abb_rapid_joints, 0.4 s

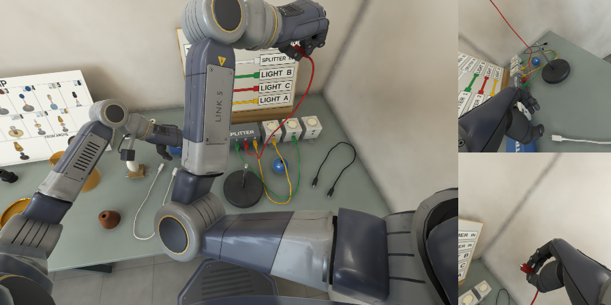R joints -62 69 43 96 -116 -81 35, 487 -218 450, 21 -51 -83, 31 -77 55, 6, tips 15 34 125, 25 56 126, 6 53 125, -10 43 56, -22 42 51. L joints 43 49 -68 85 75 -81 -54, 478 108 127, 0 0 -100, -12 99 0, 28, tips 15 -25 125, 24 -68 126, 6 -69 125, -10 -40 66, -21 -39 60. Torso joints 619. Base. Camera 104 -9 687, 54 -8 -84, -14 -99 0
T_ROB_R: MoveAbsJ [-61.5,69.3,42.9,95.6,-116.0,-81.0,34.8], vmax, fine, tool0;
T_ROB_R: g_MoveTo 5.8;
T_ROB_R: Set_thumb [15.1,33.7,124.6];
T_ROB_R: Set_index [25.0,55.9,126.1];
T_ROB_R: Set_middle [6.2,53.0,125.1];
T_ROB_R: Set_ring [-9.7,42.9,56.1];
T_ROB_R: Set_little [-21.8,41.7,51.2];
T_ROB_L: MoveAbsJ [42.5,48.7,-68.0,84.8,75.1,-80.5,-53.6], vmax, fine, tool0;
T_ROB_L: g_MoveTo 28.4;
T_ROB_L: Set_thumb [14.7,-25.0,124.7];
T_ROB_L: Set_index [23.5,-68.2,125.6];
T_ROB_L: Set_middle [6.3,-68.6,125.3];
T_ROB_L: Set_ring [-9.9,-40.2,65.7];
T_ROB_L: Set_little [-21.4,-39.2,59.5];
Set_torso [619.1];
Set_base [0.0,0.0,0.0];

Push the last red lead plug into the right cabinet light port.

T_ROB_R: MoveAbsJ [-51.6,69.1,51.8,98.1,-108.4,-75.9,32.8], vmax, fine, tool0;
T_ROB_R: g_MoveTo 0.0;
T_ROB_R: Set_thumb [17.0,52.7,118.6];
T_ROB_R: Set_index [22.0,46.5,122.6];
T_ROB_R: Set_middle [5.2,46.5,121.6];
T_ROB_R: Set_ring [-9.8,43.1,56.0];
T_ROB_R: Set_little [-21.2,40.9,52.0];
T_ROB_L: MoveAbsJ [42.6,48.7,-68.0,84.9,75.1,-80.6,-53.6], vmax, fine, tool0;
T_ROB_L: g_MoveTo 28.5;
T_ROB_L: Set_thumb [14.8,-24.9,124.6];
T_ROB_L: Set_index [23.5,-68.7,125.6];
T_ROB_L: Set_ring [-10.0,-40.1,65.2];
T_ROB_L: Set_little [-21.2,-39.2,59.6];
Set_base [-0.1,0.0,0.0];
